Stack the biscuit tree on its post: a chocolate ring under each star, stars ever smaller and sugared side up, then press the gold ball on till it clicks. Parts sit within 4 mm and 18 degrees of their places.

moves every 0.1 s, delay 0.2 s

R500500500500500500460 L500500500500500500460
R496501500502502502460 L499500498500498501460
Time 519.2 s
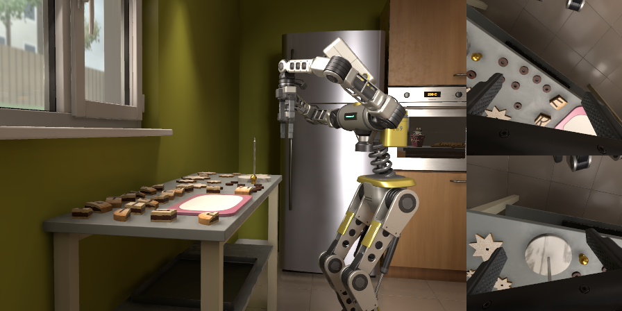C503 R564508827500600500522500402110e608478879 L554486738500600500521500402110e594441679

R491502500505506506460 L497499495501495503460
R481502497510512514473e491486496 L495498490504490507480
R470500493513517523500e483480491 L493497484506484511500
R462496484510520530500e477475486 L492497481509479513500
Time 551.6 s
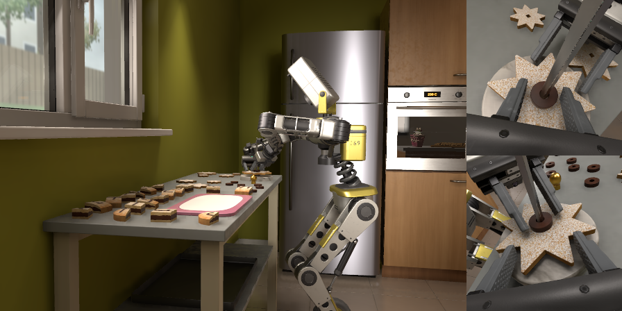C503 R526553849513542410401500486078e585502910 L526550840459564565584500554047e534491738

R488484512 L501487470500495500500
R479480506 L494487459500491501500e499489466
R470480490 L480491454501487501500e501492465
R464483475 L469498454501484501500e502498466
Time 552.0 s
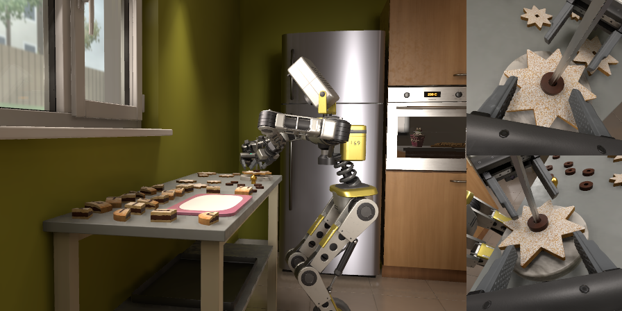C503 R522548853513542410401500486078e584502910 L527546831455564562581500558073e534489732

R462486467 L462502454501483501500e503502468
R464487467 L461503455501482501500e503505470
R473491475 L461503455501482501500e504505472
R483494484 L461504455500482501500e505504475
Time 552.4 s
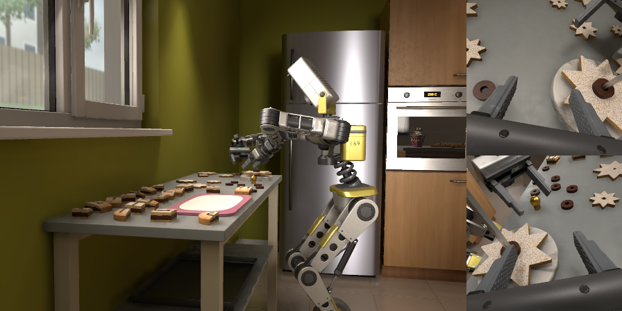C503 R507540843513542410401500485078e571503906 L513545811441562551566500575073e534488717

R492497492 L462503455500482501500e506503477
L462502455501482501500e506504480
L461502455501482502500e506502481
L462503455500482502500
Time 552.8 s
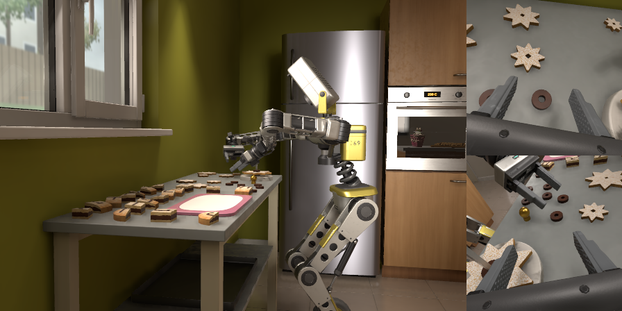C503 R500538836513542410401500486078e563503901 L497546791429561534543500590073e536490705

L462503455500482502500
L462502455500483501500
L463502456500483501500e503503492
L466502459500484501500e501502497
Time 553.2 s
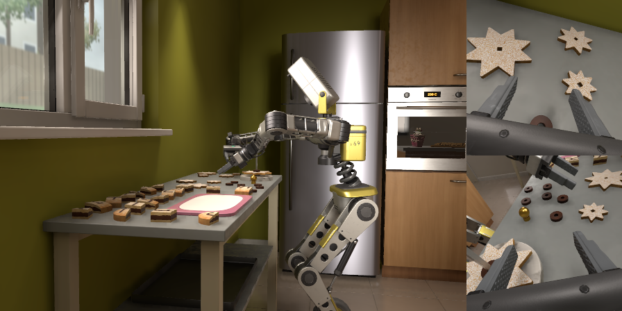C503 R500538836513542410401500486078e563503901 L480548772420559515518500598073e539492698

L474502469500487501500e500503499
L483501480500492501500e500501500
L492500491500496501500
L498500497
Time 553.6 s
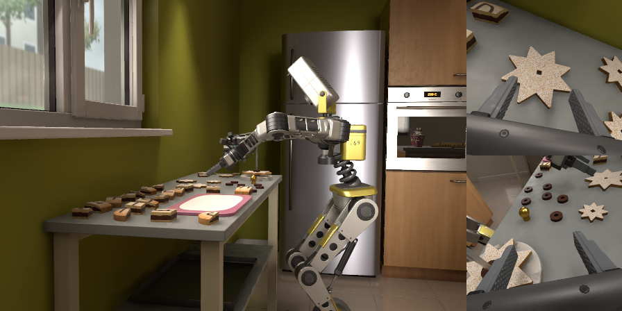C503 R500538836513542410401500486078e563502901 L467548757419558498497500600073e540493696

L500500500
hold
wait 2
L499504501499500502500
L497510501499500504500
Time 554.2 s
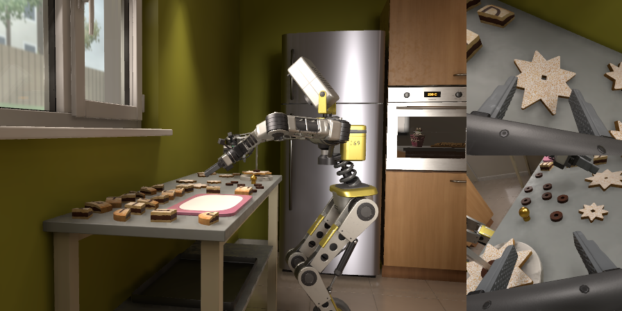C503 R500538836513542410401500486078e563503901 L465548755418557496495500600073e540493696

L494521501500500504500
L491528501500500503497
L493525500
L497517500500500500497
